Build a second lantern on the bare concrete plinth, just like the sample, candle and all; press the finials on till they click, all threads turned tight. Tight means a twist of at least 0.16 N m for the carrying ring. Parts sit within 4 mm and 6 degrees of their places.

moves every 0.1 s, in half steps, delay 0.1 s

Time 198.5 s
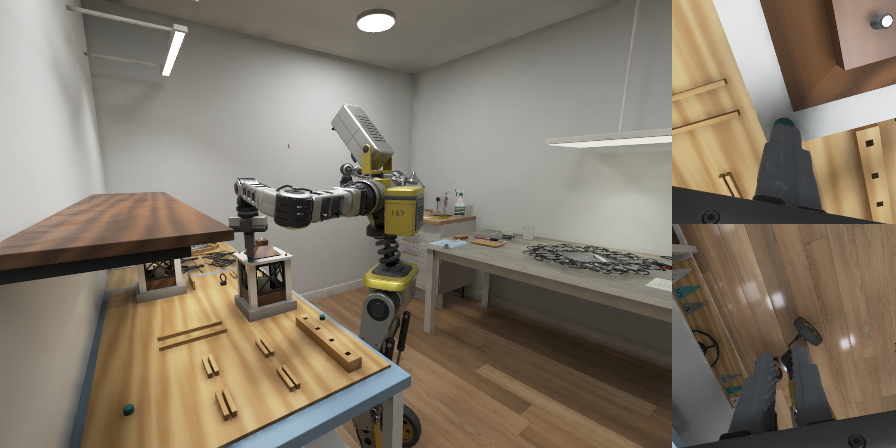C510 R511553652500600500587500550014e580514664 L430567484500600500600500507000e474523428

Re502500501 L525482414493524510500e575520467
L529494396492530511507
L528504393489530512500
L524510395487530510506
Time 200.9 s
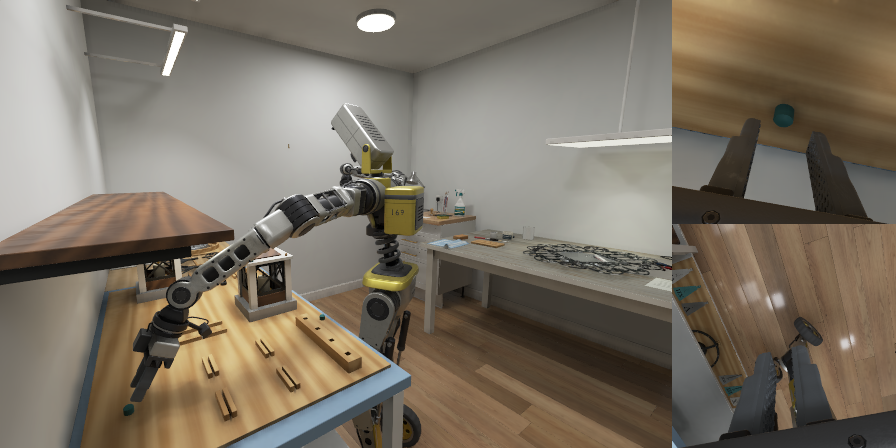C510 R511553652500600500587500550014e580514664 L397611385459587472556500417037e475527427

hold
hold
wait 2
L497500500
hold
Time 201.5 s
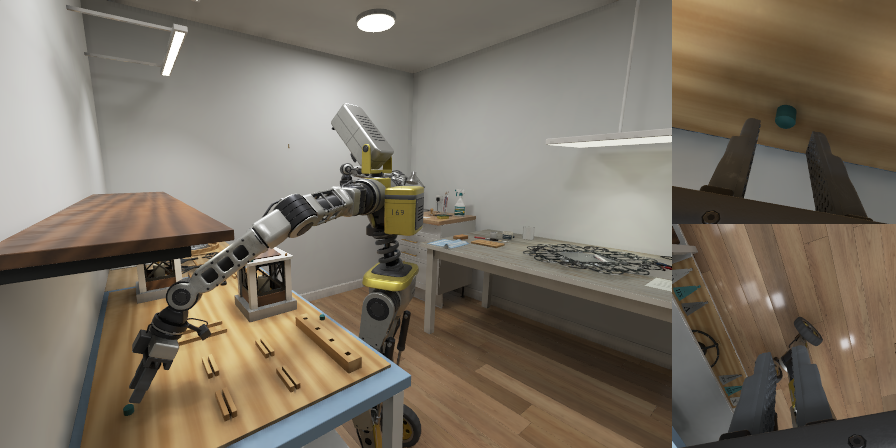C510 R511553652500600500587500550014e580514664 L396612385458587472556500417037e475527428

L500500500
hold
hold
L497508498
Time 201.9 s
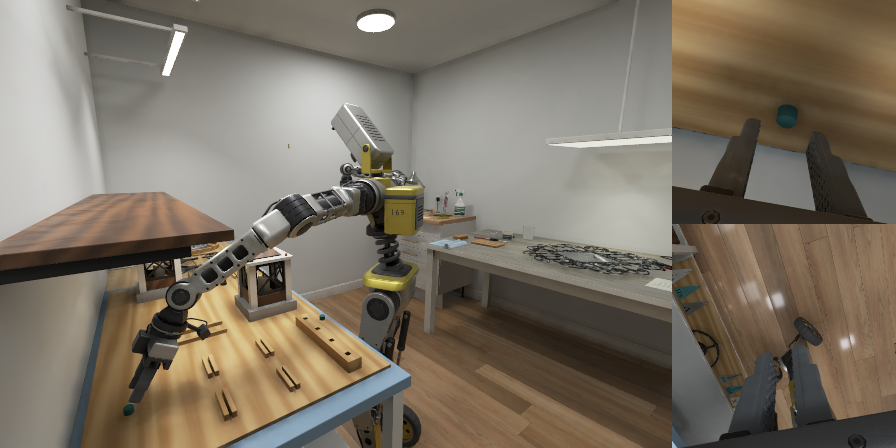C510 R511553652500600500587500550014e580514664 L396612386458587472556500417037e474527428

L495516494
L490524490e466516525
L487528490e465526526
L489524494e475530519
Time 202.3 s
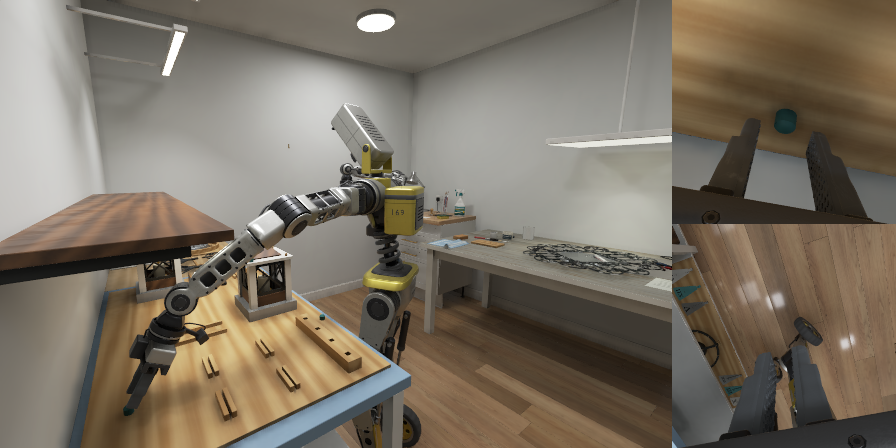C510 R511553652500600500587500550014e580514664 L395615384458587472556500417037e470528431

L492514497
L498508496
hold
hold
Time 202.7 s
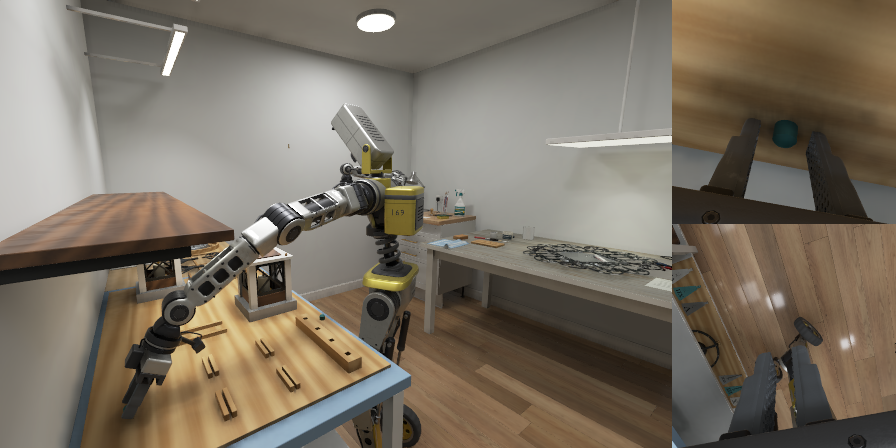C510 R511553652500600500587500550014e580514664 L393619383458587472556500417037e466533434

L500500500500500500463
hold
hold
hold
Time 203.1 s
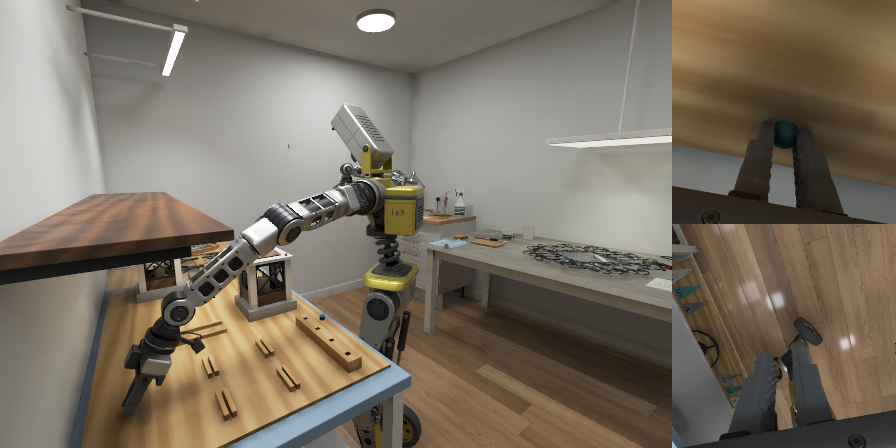C510 R511553652500600500587500550014e580514664 L393619383458587472556500417017e466533434

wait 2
L500484500
L502468504
L505462516
L506464532
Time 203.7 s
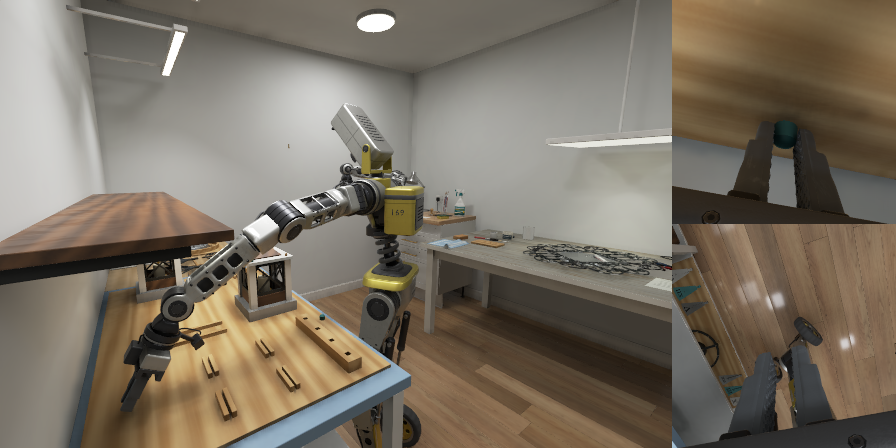C510 R511553652500600500587500550014e580514664 L393615383458587472556500417017e468530432

L506466542
L508466562501500498500
L511462581
L513458595
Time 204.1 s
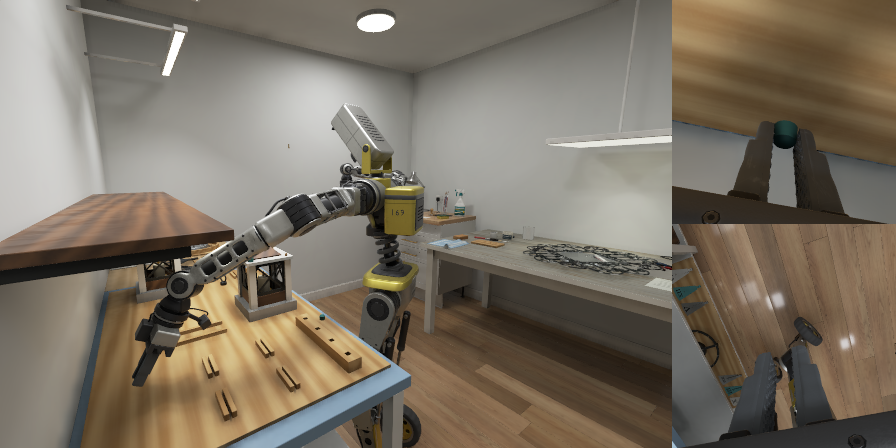C510 R511553652500600500587500550014e580514664 L395608393459587473556501417017e479526425

L514456604497500500500
L515456606
L515458609
L515458609
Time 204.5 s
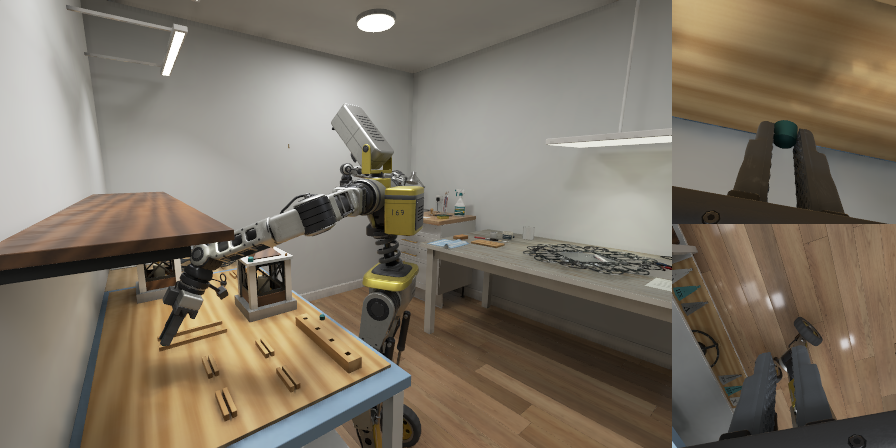C510 R511553652500600500587500550014e580514664 L398598416458586471556500417017e488526422

L515458609e492504504
L517460610e484506505
L517460610
L515460612
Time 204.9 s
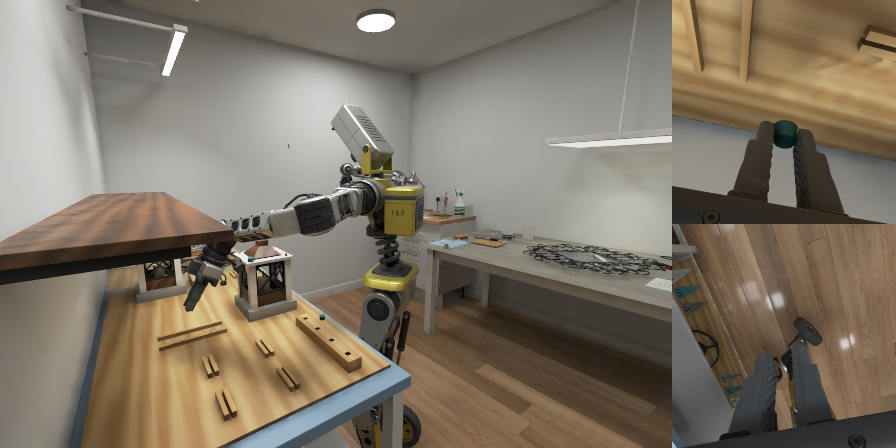C510 R511553652500600500587500550014e580514664 L401588439458586471556500417017e487526422

L515458612501502498500
L515458612
L515458609501500498500
L515458609
